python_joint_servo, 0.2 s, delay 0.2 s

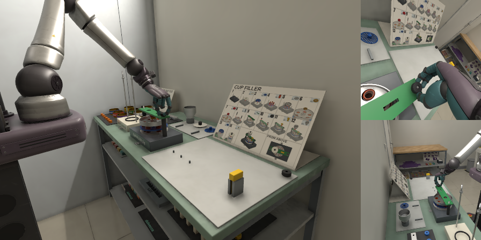R joints -44 35 -41 114 -28 31 99, 494 -30 168, 0 0 -100, 41 -91 1, 15, tips 8 32 123, 24 65 126, 6 60 123, -10 42 56, -22 42 51. Torso joints 686. Base. Camera -37 -737 382, 64 71 -28, 73 -68 -5
arm.servo_j([-0.765, 0.604, -0.714, 1.994, -0.489, 0.548, 1.732])
arm.gripper.move(0.015)
arm.move_thumb(0.008, 0.032, 0.123)
arm.move_index(0.024, 0.065, 0.126)
arm.move_middle(0.006, 0.060, 0.123)
arm.move_ring(-0.010, 0.042, 0.056)
arm.move_little(-0.022, 0.042, 0.051)
torso.move(0.686)
base.move(0.000, 0.000, 0.000)

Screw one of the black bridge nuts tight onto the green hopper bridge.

arm.servo_j([-0.679, 0.529, -0.719, 1.977, -0.510, 0.541, 1.603])
arm.gripper.move(0.045)
arm.move_thumb(0.013, 0.014, 0.124)
arm.move_index(0.024, 0.079, 0.126)
arm.move_middle(0.006, 0.080, 0.125)
arm.move_ring(-0.010, 0.039, 0.059)
arm.move_little(-0.021, 0.039, 0.054)
base.move(0.000, 0.000, 0.001)
